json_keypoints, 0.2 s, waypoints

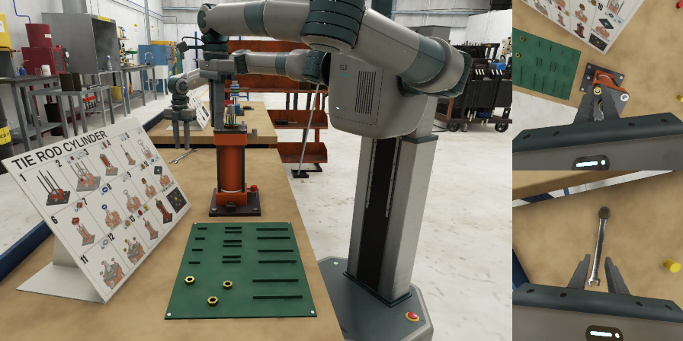R 483 -627 45, 0 0 -100, -66 76 0, 34. L 572 -80 251, 1 0 -100, -5 -100 0, 16. Base. Camera 962 745 430, -50 -80 -33, -85 53 1
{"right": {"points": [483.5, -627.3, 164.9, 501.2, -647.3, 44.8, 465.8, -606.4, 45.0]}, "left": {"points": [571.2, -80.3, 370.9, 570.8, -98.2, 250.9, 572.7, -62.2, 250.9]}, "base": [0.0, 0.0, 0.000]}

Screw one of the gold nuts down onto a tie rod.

{"right": {"points": [483.4, -627.5, 164.8, 501.1, -647.4, 44.7, 465.7, -606.6, 44.9]}, "left": {"points": [570.9, -79.8, 371.0, 564.4, -87.4, 251.0, 578.1, -72.8, 251.0]}}
